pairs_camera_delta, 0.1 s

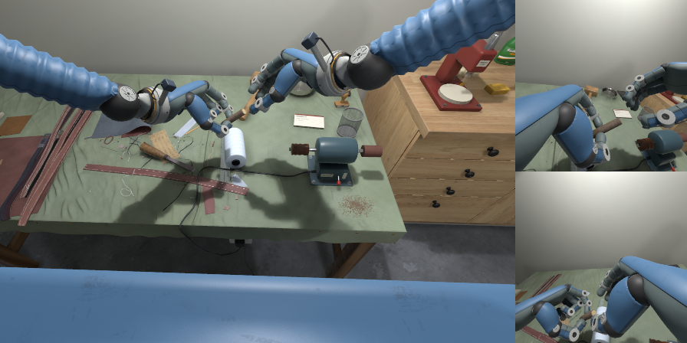R -1 -204 702, -71 41 57, 4 -79 61, 50, tips 26 37 198, 37 113 200, 7 113 199, -22 114 194. L -83 -148 780, 70 45 55, -3 79 -62, 3, tips 30 -54 175, 33 -93 178, 11 -72 101, -18 -68 90. Camera 740, 0 -61 -79

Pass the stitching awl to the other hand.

R: position x=-3 y=+3 z=+3 rotation rx=+0.4 ry=-0.4 rz=+0.3 grip=-6 thumb thumb_x=+0 thumb_y=+5 thumb_z=+0 index index_x=+0 index_y=-5 index_z=+0 middle middle_x=+0 middle_y=-5 middle_z=+0 ring ring_x=+0 ring_y=-5 ring_z=+0 | L: position x=+0 y=+0 z=+0 rotation rx=+0.0 ry=+0.1 rz=-0.1 grip=-3 thumb thumb_x=+1 thumb_y=-6 thumb_z=-2 index index_x=+1 index_y=+7 index_z=-3 middle middle_x=+0 middle_y=+0 middle_z=+0 ring ring_x=+0 ring_y=+0 ring_z=+0
